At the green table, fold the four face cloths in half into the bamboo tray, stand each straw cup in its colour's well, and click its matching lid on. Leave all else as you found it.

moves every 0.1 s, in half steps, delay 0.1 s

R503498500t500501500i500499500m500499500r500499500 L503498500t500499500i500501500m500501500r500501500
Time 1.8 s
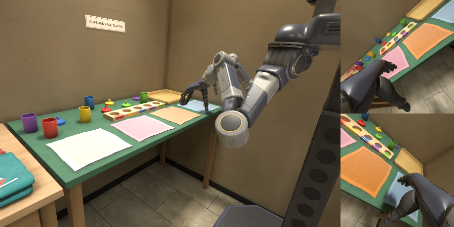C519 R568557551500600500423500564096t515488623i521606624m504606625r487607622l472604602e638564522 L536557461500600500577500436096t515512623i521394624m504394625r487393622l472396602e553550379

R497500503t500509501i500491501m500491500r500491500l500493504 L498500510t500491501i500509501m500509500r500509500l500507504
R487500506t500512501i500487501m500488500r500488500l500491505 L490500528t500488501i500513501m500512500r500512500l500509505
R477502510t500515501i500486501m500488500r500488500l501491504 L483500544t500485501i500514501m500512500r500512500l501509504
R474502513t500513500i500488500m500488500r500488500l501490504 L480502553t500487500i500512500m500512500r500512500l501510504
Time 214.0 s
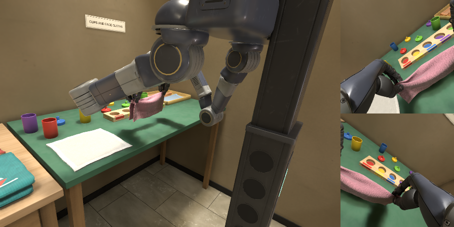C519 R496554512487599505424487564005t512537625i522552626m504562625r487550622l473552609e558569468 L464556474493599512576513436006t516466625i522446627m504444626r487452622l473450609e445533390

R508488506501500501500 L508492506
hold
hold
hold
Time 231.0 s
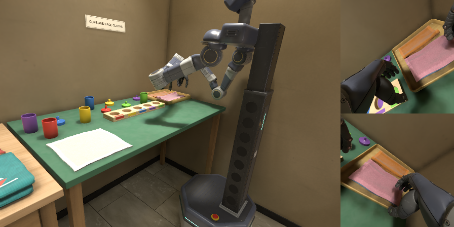C519 R533566634501600493423505564058t515510624i521583626m504583626r488584621l473586609e600569597 L500566596507600500577495436058t515490625i521417625m504417625r487416621l473414609e490536508

R501500499
hold
hold
B499503500
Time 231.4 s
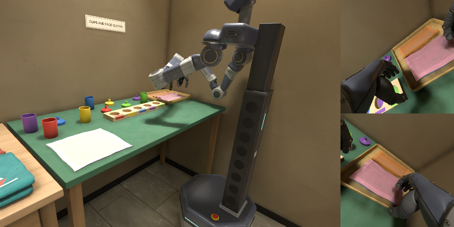C519 R533566634502600493423506564058t515510624i521583626m504583626r488584621l473586609e600569596 L500566595507600500577494436058t515490625i521417625m504417625r487416621l473414609e490537507

R501498499 B498508500
B497514500
B496519500
B495525500
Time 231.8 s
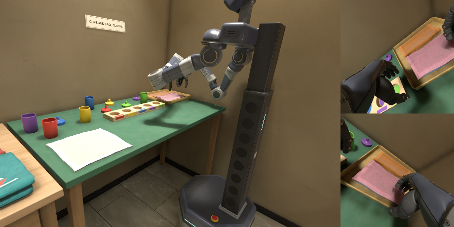C519 R530566629501600493423506564058t515510624i521583626m504583626r488584621l473586609e598569592 L498566591507600500577494436058t515490625i521417625m504417625r487416621l473414609e488537502

B493530500
B492535500
B491540500
B490545500
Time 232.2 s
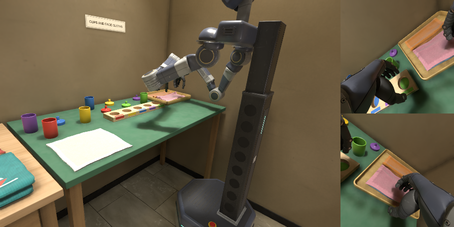C519 R523566615501600493423506564058t515510624i521583626m504583626r488584621l473586609e591569578 L491566577507600500577495436058t515490625i521417625m504417625r487416621l473414609e481537488

B489548500
B489552500
B488556501
B487560501
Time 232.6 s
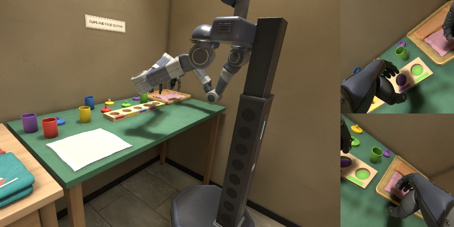C519 R512566594501600493423506564058t515510624i521583626m504583626r488584621l473586609e580569557 L480566556507600500577495436058t515490625i521417625m504417625r487416621l473414609e470537467

B486562500
B486565500
B485567500
B485569500
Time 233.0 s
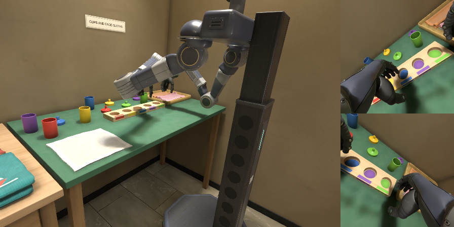C519 R500566571502600493423506564058t515510624i521583626m504583626r488584621l473586609e570569537 L468566533507600500577495436058t515490625i521417625m504417625r487416621l473414609e460537448

B485569500
B485570500
B484571501
B484571501
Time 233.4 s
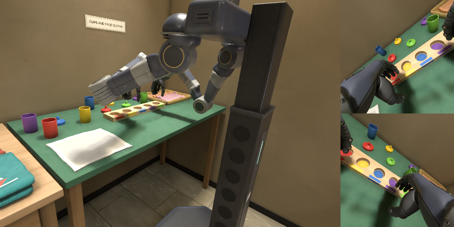C519 R484566540502600493423506564058t515510624i521583626m504583626r488584621l473586609e551569502 L451566501507600500577494436058t515490625i521417625m504417625r487416621l473414609e442537413

B484570500
B485569500
B485568500
B486566500
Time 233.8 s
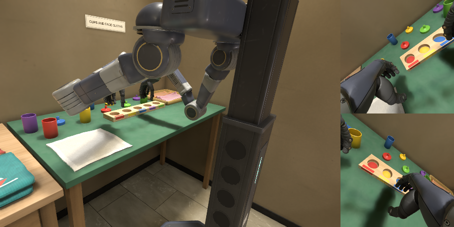C519 R471566514502600493423506564058t515510624i521583626m504583626r488584621l473586609e541569481 L439566476507600500577495436058t515490625i521417625m504417625r487416621l473414609e431537391

B486563500
B487560500
B487558500
B488554500
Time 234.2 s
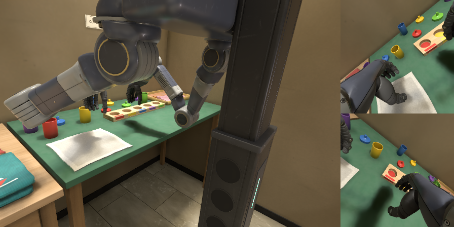C519 R457566486502600493423506564058t515510624i521583626m504583626r488584621l473586609e524569449 L424566448507600500577495436058t515490625i521417625m504417625r487416621l473414609e415537360

B489550501
B490546501
B491542500
B492537500
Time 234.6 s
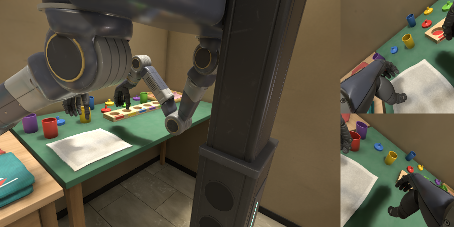C519 R446566467502600493423506564058t515510624i521583626m504583626r488584621l473586609e514569430 L414566428507600500577495436058t515490625i521417625m504417625r487416621l473414609e405537341

B493532500
B494527500
B495522500
B496516500
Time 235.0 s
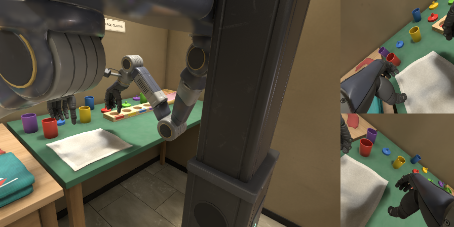C519 R441566456502600493423506564058t515510624i521583626m504583626r488584621l473586609e509569419 L408566417507600500577495436058t515490625i521417625m504417625r487416621l473414609e399537329

B498510500
B499505500
hold
hold
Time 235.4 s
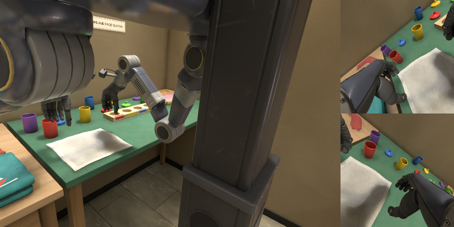C519 R439566453502600493423506564058t515510624i521583626m504583626r488584621l473586609e507569416 L407566415507600500577494436058t515490625i521417625m504417625r487416621l473414609e398537327

L502498499
hold
hold
hold
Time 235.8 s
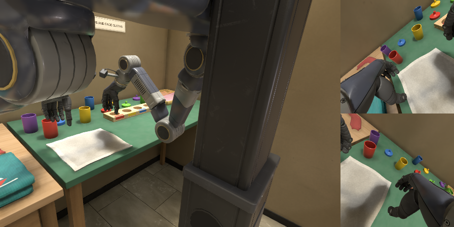C519 R440566453502600493423506564058t515510624i521583626m504583626r488584621l473586609e507569416 L407566415507600500577495436058t515490625i521417625m504417625r487416621l473414609e398537327

hold
R502508496 L503508495
R503518492 L503516492
R504524489 L504522489
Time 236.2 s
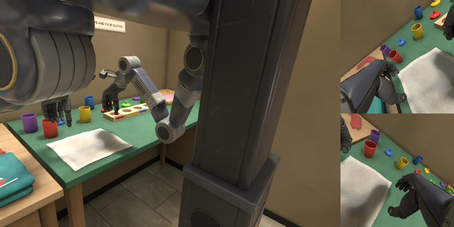C519 R440568453502600493423506564058t515510624i521583626m504583626r488584621l473586609e509569415 L407568414507600500577495436058t515490625i521417625m504417625r487416621l473414609e398538325

R502526487 L504528486
R502530487 L504532486
R504534489 L504534489500502500500
R504538489500502500500 L504536489
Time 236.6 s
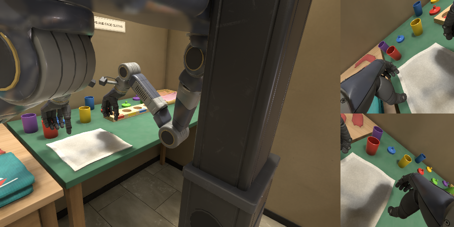C519 R440575450502600493423506564058t515510624i521583626m504583626r488584621l473586609e513572410 L408575412507600500576495436058t515490625i521417625m504417625r487416621l473414609e400542322

R504540489 L504538489e507514483
R502540490 L504540489e507514483
R502540493501500502500 L505540490e509516486
R503538495 L503538495
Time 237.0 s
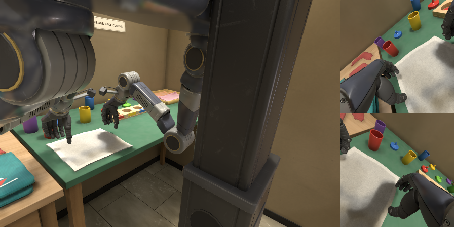C519 R440584449501600493424505564058t515510624i521583626m504583626r488584621l473586609e517574405 L408584409507600500576494436058t515490625i521417625m504417625r487416621l473414609e402546318

R505536496 L505536496
R505532496 L503534497
R503530497 L503530497
R502526499 L502524499
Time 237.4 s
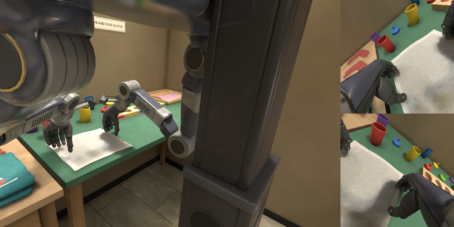C519 R441592448501600493424505564058t515510624i521583626m504583626r488584621l473586609e521575402 L409592409507600500576494436058t515490625i521417625m504417625r487416621l473414609e404549316

R502520499 L502520499
R502510499 L502512499
hold
hold
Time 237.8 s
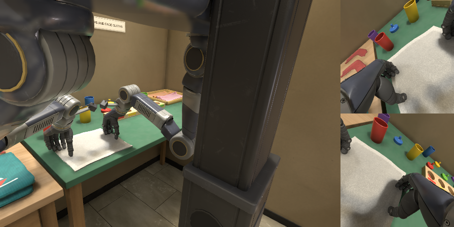C519 R441595448501600494424505565058t515510624i521583626m504583626r488584621l473586609e522575401 L409595409507600500576495436058t515490625i521417625m504417625r487416621l473414609e405550315

hold
hold
R502502499m500501499 L502500499
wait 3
R506500498 L505500496
R509500495m500501501 L508500493
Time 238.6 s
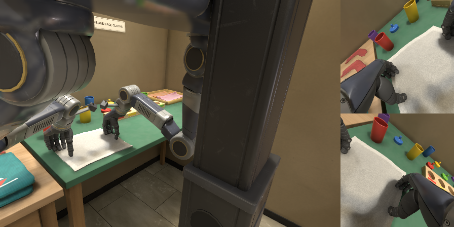C519 R441595448501600494424505564058t515510624i521583626m504583624r488584621l473586609e522576400 L409595409507600500576495436058t515490625i521417625m504417625r487416621l473414609e405550315

R511500491 L511500491
R512500489 L512502489e499498496
R514500488m499497500 L514500488
R514500488 L514500488m500504500
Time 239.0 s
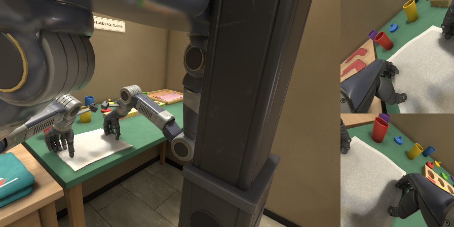C519 R443595446501600494424505564060t515510624i521584626m504586625r488584621l473586609e524576398 L411595407507600500576495435060t515490625i521416625m504414625r487416621l473414609e406551314

R514502488m500496500 L514502488
R513502491m500496500 L513500491m500504500
R512500492m500495500 L512500492
R510500494 L509500492m500504500
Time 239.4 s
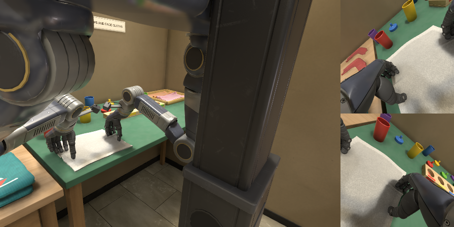C519 R445595444501600494424504564060t515510624i521584626m504586625r488584621l473586609e526576396 L413595405507600500576495435059t515490625i521416625m504415625r487416621l473414609e406552313

Rm500495500 Lm500504500
R503502497
Lm500504500
Rm500496499
Rt500504500i500496500m500493499r500496500l500495500 Lt500497500i500504500m500506500r500504500l500505500
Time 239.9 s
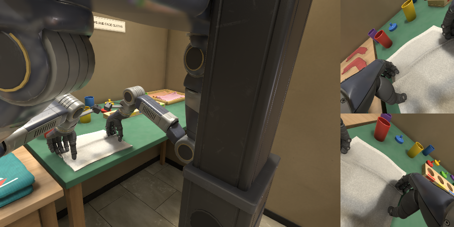C519 R446595444501600494424505564058t515510624i521583626m504584625r488584621l473586609e527576396 L414595405507600500576495435059t515490625i521417625m504416626r487416621l473414609e407552312

R502500499t500505500i500495500m500494500r500495500 Lt500496500i500505500r500505500
R500500500499500498500t500505500i500495500r500495500l500495500 L502500499t500496500i500505500r500505500l500505500
Rt500504500i500495500m500495500r500495500l500495500 L500502500t500496500i500505500m500506500r500505500l500505500
R500500500499500498500t500504500i500495500m500495500r500495500l500495500 L500502500499500498500t500496500i500505500r500505500l500505500
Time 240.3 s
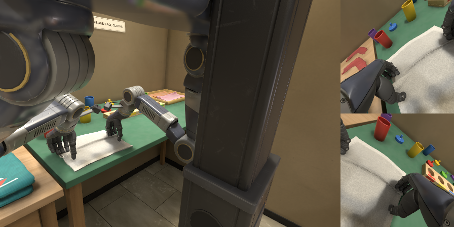C519 R446595444501600493424505564048t515516624i521578626m504580625r488578621l473579609e526576396 L414595405507600500576495435050t515486625i521422625m504420626r487422622l472421609e407552312

R500502500t500504500i500495500m500495500r500495500l500495500 L500500500t500496500i500505500m500506500r500505500l500505500
R500502500499500498500t500504500i500494500m500495500r500495500l500495500 Lt500496499i500505500m500506499r500505500l500505500
Rt500504500i500494500m500495500r500495500l500495500 L503502497499500498500t500495499i500505500m500506499r500505500l500505500
Rt500504500i500494500m500494500r500495500l500495500 Lt500495500i500505500m500506499r500505500l500505500
